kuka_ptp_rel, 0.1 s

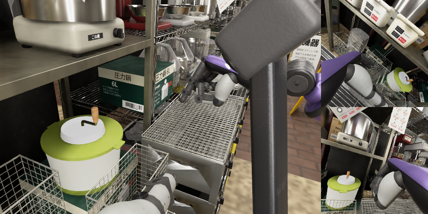R joints -2 12 9 125 5 -40 31, 755 -460 651, 65 16 -74, 73 -39 56, 0, tips 37 77 141, 30 83 218, 11 76 130, -18 70 116, -39 68 105. L joints 24 27 -39 131 5 -75 122, 702 75 701, 40 -78 -48, -73 -59 35, 168, tips 26 18 216, 37 -182 218, 7 -183 219, -22 -184 213, -49 -181 180. Torso joints 274. Camera 553 232 964, 35 -83 -44, -91 -41 5

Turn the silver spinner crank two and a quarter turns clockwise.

R: PTP_REL {A1 1.39, A2 0.71, A3 -2.71, A4 -2.28, A5 -3.53, A6 2.22, A7 0.04}
